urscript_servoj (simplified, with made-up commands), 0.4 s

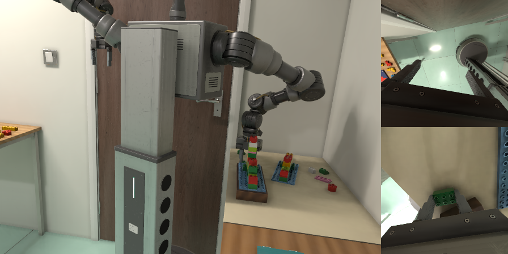R joints 71 35 -119 122 -62 -34 -12, 320 -241 23, 0 0 -100, 8 -100 0, 46. L joints 44 140 -39 139 -73 33 110, 140 545 426, 0 0 -100, 0 -100 0, 110. Torso joints 799. Base. Camera -896 -687 496, 82 52 -24, 55 -84 6
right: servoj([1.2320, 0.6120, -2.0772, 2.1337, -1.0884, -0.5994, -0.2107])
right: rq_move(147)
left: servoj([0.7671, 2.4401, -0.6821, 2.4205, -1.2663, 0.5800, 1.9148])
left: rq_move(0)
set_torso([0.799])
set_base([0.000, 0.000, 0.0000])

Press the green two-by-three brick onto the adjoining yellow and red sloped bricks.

right: servoj([1.3772, 0.6767, -2.0327, 2.2023, -1.2035, -0.4349, 0.1369])
right: rq_move(171)
left: servoj([0.7661, 2.4403, -0.6797, 2.4220, -1.2658, 0.5807, 1.9174])
set_base([0.000, 0.000, -0.0002])
